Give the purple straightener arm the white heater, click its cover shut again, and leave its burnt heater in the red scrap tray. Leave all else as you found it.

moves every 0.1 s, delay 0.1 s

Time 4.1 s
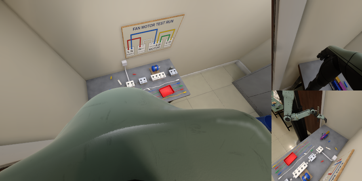C566 R420692268486599495413489547115t519487648i527625649m505626650r484626645e540651240

hold
Rm500498500
Ri497500500m500477498r500488501
Ri495500500m501448482r500451492
Ri493500499m502435455r502430465
Rm502452449r503439437
Rm502479463r504470444
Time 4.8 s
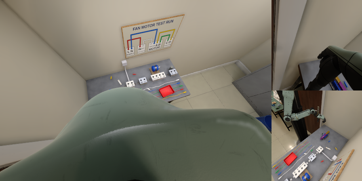C566 R420692268486599495413489547087t519487648i521623649m506564620r483564625e540651240

hold
Rm501498492r500500491
Ri499500500m500499494r500500497
R499499501500501500500t500503501i500497500
R498497502500502499500t500507501i500494500
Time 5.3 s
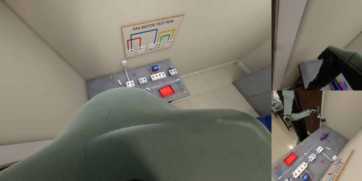C566 R420692268486599496413489548079t520487648i519620650m508552590r487548580e540651240

R495492505500504497500t500510501i500491500
R493487509501507496500t500511501i500491500
R491483515501510496500t500511500i500490500
R491480522501512497500t500511500i500489500
R493480528500512497500t500510500i500489500
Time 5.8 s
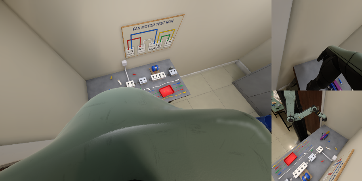C566 R417684276491600498421494561055t520504649i520604650m508552589r487548580e529655243

R497481531498511498500t500510500i500489500
R501482535498511499500t500510500i500489500
R504483538497509500500t500509500i500489500
R508484540496508501500t500509500i500495500
R511485540497508502500t500510500i500495500
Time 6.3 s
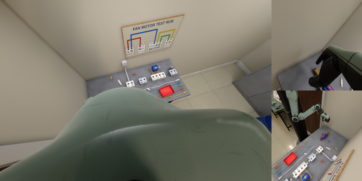C566 R418674295491599494433499575033t520518649i520588650m508552589r487548580e512659242

R513486539497507503500t500502499i500496499
R515487538497506504500t501517496i503478495m500500498r500501498
R517488537497507505500t500501500i500499500m500501500r500501500
R518488538497507505500i499502501r500500501
R519487538497507505500t499496501i498511502
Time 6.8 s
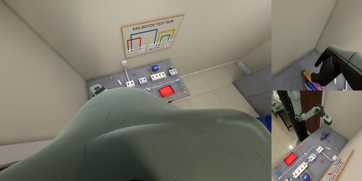C566 R425668314482598489443499582017t520529648i521578649m508552588r487549579e503661243

R521487538498507506500t500499500m500500501
R523487539498507507500t500501500
R525486541497507507500
R526486543497507507500
R527487544497507507500
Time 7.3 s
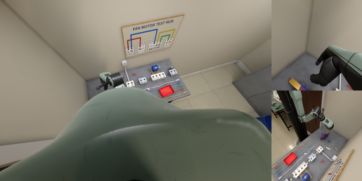C566 R437660336467594486454497589024t520526649i520586650m508553590r487548580e495661253

R527487545496507507500
R527486545496506508500
R527486545496506508500
R526487544496506507500
R524487543496506506500
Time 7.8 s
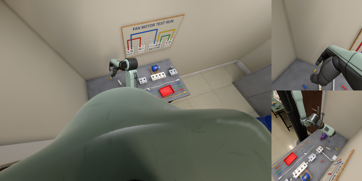C566 R452651364450585483466499594024t520526649i520586650m508553590r487548580e496657278

R522487540496505506500
R518489532497505505500
R514492524498504504500
R509494515499503503500
R505496509
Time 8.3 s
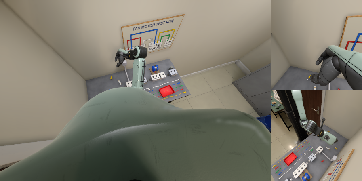C566 R461645380441579482473502596024t520526649i520586650m508553590r487548580e500652292

R502499504
hold
hold
hold
B499500500
B491500500
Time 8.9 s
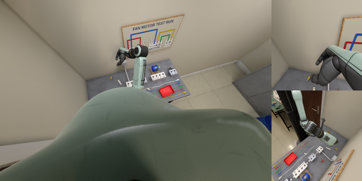C566 R462645381441579482474502596024t520526649i520586650m508553590r487548580e500652293

B479500500
R501498497 B467500500
B457500500
B450500500
B447500500
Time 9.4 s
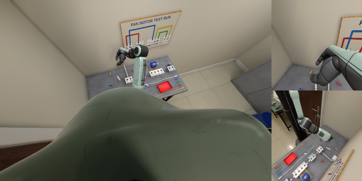C566 R462645381441579482474502596024t520526649i520586650m508553590r487548580e500652296

B448500500
B452500500
B459500501
B470500501
B482500500
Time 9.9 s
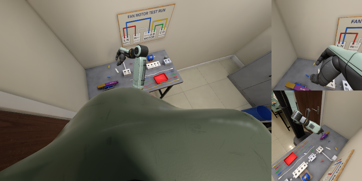C566 R462645381441579483474502597024t520526649i520586650m508553590r487548580e500652296

hold
hold
hold
hold
hold
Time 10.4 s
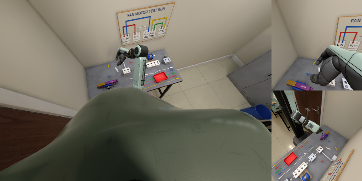C566 R462646381441579482474502596024t520526649i520586650m508553590r487548580e501652292

hold
hold
hold
hold
R500503499e500504500
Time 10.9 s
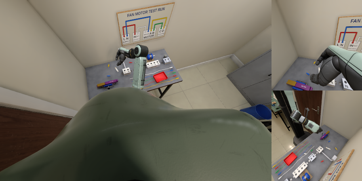C566 R462645381441579482474502596024t520526649i520586650m508553590r487548580e500652293

R500508499e500509500
R500514500e500514500
R500519501e500518500
R500524500e500521498
R500525500e500522497
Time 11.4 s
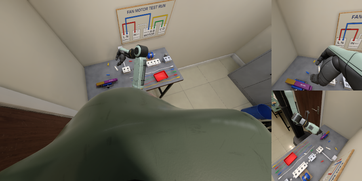C566 R462646381441579482474502596024t520526649i520586650m508553590r487548580e500651293

R500522500e500521499
R500520500e500520500
R500520500e500520500
R500520500e500520500
R500519500e500520500
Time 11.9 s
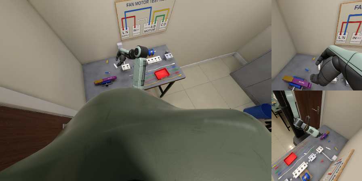C566 R462647381441579482474502596024t520526649i520586650m508553590r487548580e500651292

R500519500e500520500
R500520500e500520500
R500519500e500520500
R500519500e500520500
R500519500e500520500
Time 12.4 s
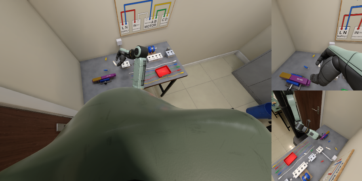C566 R462647381441579482474502596024t520526649i520586650m508553590r487548580e500651292

R500520500e500520500
R500520500e500520500
R500520500e500520500
R500520500e500520500
R500519500e500520500
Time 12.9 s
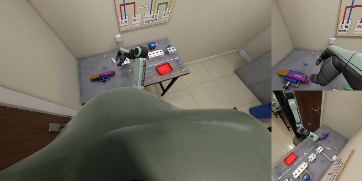C566 R462647381441579482474502596024t520526649i520586650m508553590r487548580e500651292

R500518499e500520501
R500514500e500519503
R500509500e500513503
R500504500e500506501
hold
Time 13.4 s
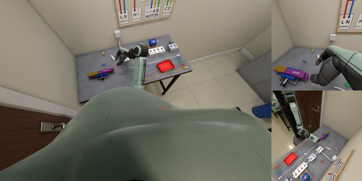C566 R462645381441579482474502596024t520526649i520586650m508553590r487548580e500652293

hold
hold
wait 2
R497502499
R494505498
R489510496
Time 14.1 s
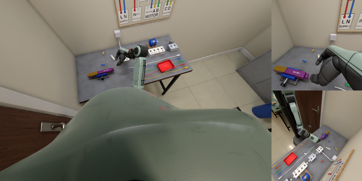C566 R460646381441579482474502596024t520526649i520586650m508553590r487548580e500652292

R483515494
R478519492
R475522491
R477521492
R481517493
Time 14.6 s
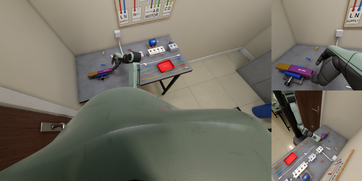C566 R449656377441579482474502596024t520526649i520586650m508553590r487548580e496656284

R486515495
R490513497
R494510498
R496508498
R498505499
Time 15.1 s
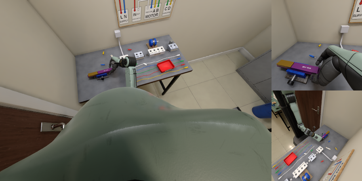C566 R444662375441579482474502596024t520526649i520586650m508553590r487548580e494657280

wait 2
Rt500502500i500499500
Rt500505500i500496500
hold
Rt500504500i500496500
Rt499504500i500496500
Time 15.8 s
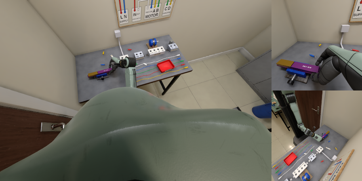C566 R444663375441579482474502596017t520531649i520582650m508553590r487548580e494657279

Ri500496500
Rt500504500i501496500
Rt500499500i500496500
Ri500496500
Rt500502500i500499500
Rt501517496i502486496m500500498r500500498
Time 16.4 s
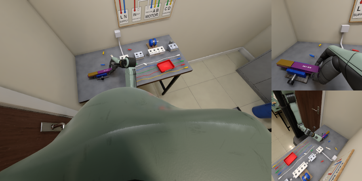C566 R444663375441579482474502596014t519532649i520577650m508553590r487548580e494657279

Rt503531489i505473489m500499496r500500496
Rt505540484i507463483
Rm500500496r500500496
Rm500500496r500500497
Rm500500496r500500497
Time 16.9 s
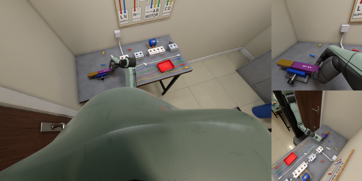C566 R444663375441579482474502596009t519536648i521576650m508552584r487548575e494657279

Rm500500496r500500497
R500499500
R500497500m500500496r500501497
R500494500
R500490500t505538484m500500497r500501497
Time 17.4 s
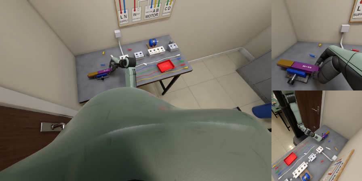C566 R444663374441579482474502596009t519536648i521576650m508552579r487549571e494657279

R500488500
R500488500m500501498r500501498
R500487500
R500488500m500501499r499502499
R500492500
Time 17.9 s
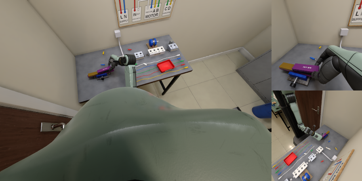C566 R444656375441579483474502597010t519536648i521576650m508553576r487550568e494656282

hold
hold
hold
R498500496
R495500491
R490500484
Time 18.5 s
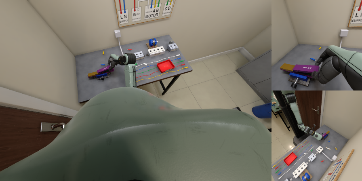C566 R443655374441579482474502596010t519536648i521576650m508554576r486552567e494656282

R486500476
R481500468
R476499461
R474499457
R473501455
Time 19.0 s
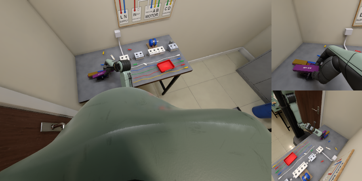C566 R434655359441579483474502597010t519536648i521576650m508554576r486552567e492659270

R474505457
R477510461t507538484
R485522475
R493532489
R498531497
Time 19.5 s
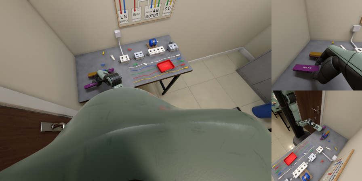C566 R422660338442579483474502597010t519536648i521576650m508554576r486552567e496661252

R500524499
R501517500500500501500
R501511500t505530489i505472489
R500505500t501510497i501490497
Rt500499500i499500500
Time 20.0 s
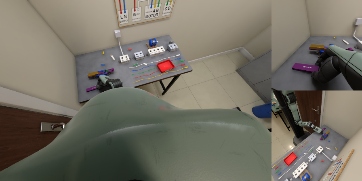C566 R421672337441579482474502596010t520536648i522576650m508554576r486552567e498661246

R500500500i499501500
Ri500501500
Rt500500499
Rt500498500i499502500
Rt500493500i498507500m500499504r500499503
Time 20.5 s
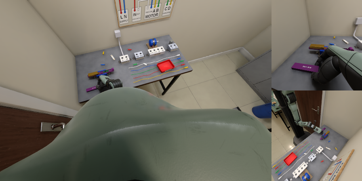C566 R421672337441579482474502596014t519533648i521578650m508554576r486552567e498661245

Rt500491500i498509499m500499508r500499506
Rt500495500i499506500m500498509r500499506
Ri500501500m500500507r500499507
Rm500500506r501499506
Ri500499500m500500503r501498505
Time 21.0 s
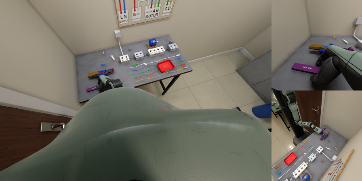C566 R421672337441579482474502596024t519526648i520587650m508552585r486550574e498661245

Rm500500503
hold
Rr500500501
hold
R500499500
R500496500
R500491500
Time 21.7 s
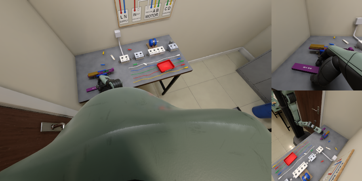C566 R421672337441579482474502596024t519526648i520586650m508552589r487548580e498661246

R500482500
R500474501
R499470506
R497470512
R492477525
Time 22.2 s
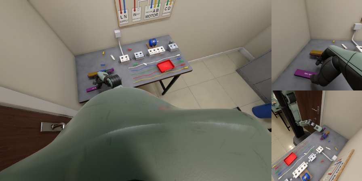C566 R421660339441579483474502597024t519526648i520586650m508552589r487548580e496661251

R489486537501499500500
R487493545
R487497546
R486504535501500500500
R485511522
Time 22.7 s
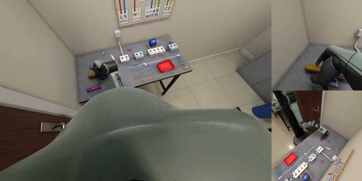C566 R415654360441579482472501596024t519526648i520586650m508552589r487548580e487658273

R487515509
R490516500
R493514497
R495510498
R498505499
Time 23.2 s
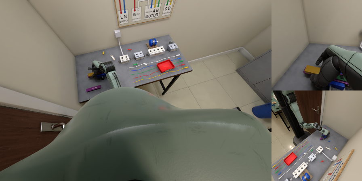C566 R409661363441579483472500596024t519526648i520586650m508552589r487548580e485658275

hold
hold
Rt500501500i500499500
Rt500504500i500495500
hold
Rt500504500i500495500
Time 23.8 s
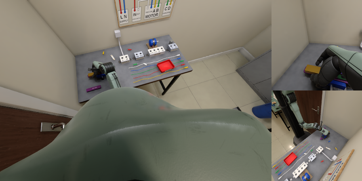C566 R408662363441579483473500596019t519529648i520583650m508552589r487548580e486658274

Rt500503500i500495500
Rt500503500i501495500
Rt500503500i501495500
Rt500504500i501495500
Rt500499500i500499500
Rt500505499i500494498m500500499r500500499
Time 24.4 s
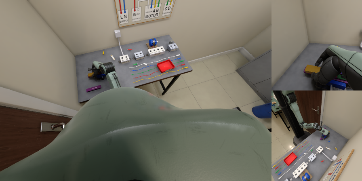C566 R408662363441579483473500596013t519533649i521577651m508552589r487548580e486658274

Rt501511497i501489496m500500496r500500496
Rt501515496i502485495
Ri502487496m500500496r500500496
Rt501515496i502486496m500500496r500500497
Rm500500496r500500497
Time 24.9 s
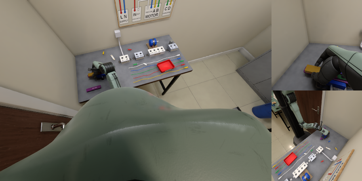C566 R408662363441579483473500596011t519534648i521575649m508552585r487549575e486658274

Rm500500496r500500497
Rm500500496r500501497
hold
R500497500m500500496r500501497
R500492500
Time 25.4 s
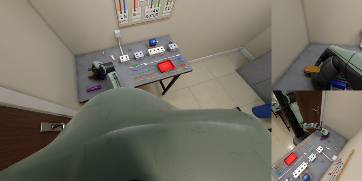C566 R408662363441579483473500596011t519534648i521576650m509552579r487550571e486658274

R499484500t502514497m500501498r500501497
R498480503
R492484512
R486491522m500501499r499501499
R479497531
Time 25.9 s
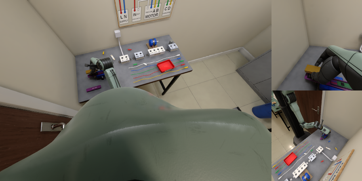C566 R406654367441579483473500596011t519534648i521575650m509553576r487551568e483656280

R476502535
R478511532
R483520527
R491527516
R497530505
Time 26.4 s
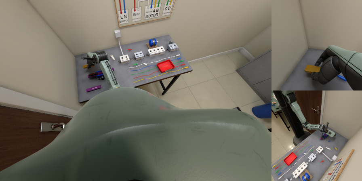C566 R395660383441579482472501596012t519534648i521575650m509554576r486551567e476650293

R500527500
R501521499
R501514500
R500508500t501511497i502489497
R500504500t500504499i500496499
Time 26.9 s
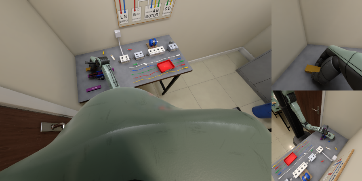C566 R394672384441579483473500596012t519534648i521575650m509554576r486551567e477651291

Rt500499500i500501500
hold
Rt500499500i500501500
Rt500499500
Rt500497500i499502500
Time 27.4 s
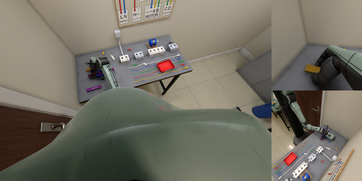C566 R394672384441579483473500596015t519532648i521578650m509554576r486551567e477651290

Rt500493500i499507500m500499504r500499504
Ri499507500m500499507r500499506
Rt500497500m499501508r500499506
Rm499500507r500499507
Rm500500503r501499506
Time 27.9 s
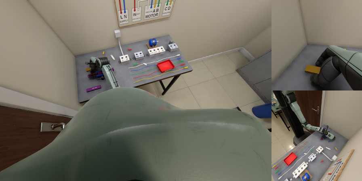C566 R394672384441579483473500596024t519526648i520585650m508554583r486550573e477651290

Rm500500503r501498505
Rm500500503
hold
Rm500500502r500500501
Rm500500502
hold
R500496500
R500491500m500500501
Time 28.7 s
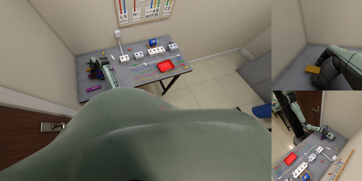C566 R394672384441579483473500596024t519526648i520586650m508553589r487548580e477651291

R500482500
R500474499
R503470497
R508470492t500501500i500498500
R517477482502500499500t500505500i500495500
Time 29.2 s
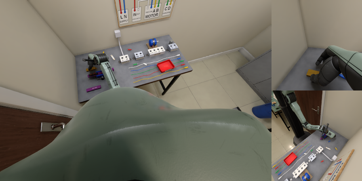C566 R395662383441579483473500596024t519526648i520586650m508552589r487548580e476650292

R525485473503500497500
R530491468504500496500t500504500i500496500
R531496467503499496500t500501500
R521506472502499497500t501504499i501494499m500500498r500500498
R508514480t500501500i500499500m499500500r499500500
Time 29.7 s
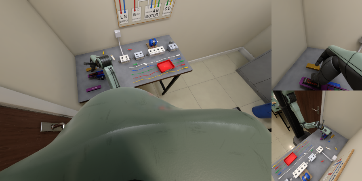C566 R409654369445583489473496596016t519531648i520581650m508553589r487548580e482656281

R498518489500499499500t500502500i500497500
R493516495t500499501i500502501m500500501r500500501
R493513498500500500500i500501500
R495509499
R498505499
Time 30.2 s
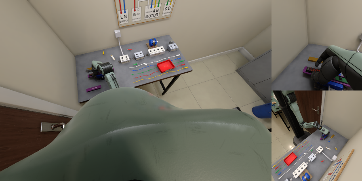C566 R409661363446584489473495596014t520532649i521579650m508552589r486548580e485658273

hold
R500500500
Rt500503500i500498500
Rt500506500i500495500
Rt500506500
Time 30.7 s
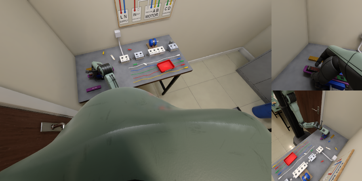C566 R408663363446584489473495596012t520534649i521578650m508553589r487548580e485658273

Rt500506500i501495500
Rt500505500i501495500
Rt500505500i501495500
Rt499501499i500495500
Rt500504499i500497499
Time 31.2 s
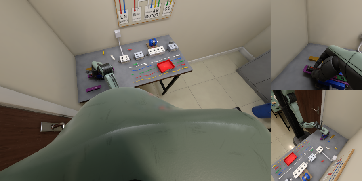C566 R408662363446584489473495596004t520539650i522572651m508553589r487548580e485658273

Rt500508497i501494497m500500497r500500497
Ri501495498m500500496r500500496
Rt500506498i500498499
Rt500504499m500500496r500500496
Rm500500496r500501497
